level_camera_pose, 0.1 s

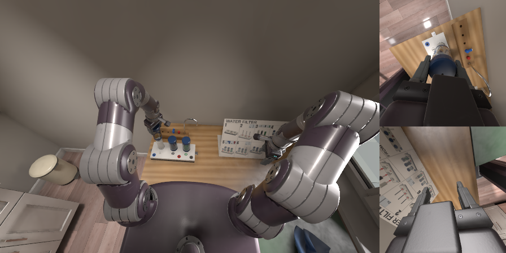R 389 657 288, 0 100 0, -28 0 -96, 68. L -210 658 467, -14 98 11, 59 -1 81, 59. Base. Camera 938, 0 81 59, 100 0 0
R597664322500600500472500404068 L448664367486598511559499581059 B500500500

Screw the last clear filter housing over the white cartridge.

L446667367486598511557499582049
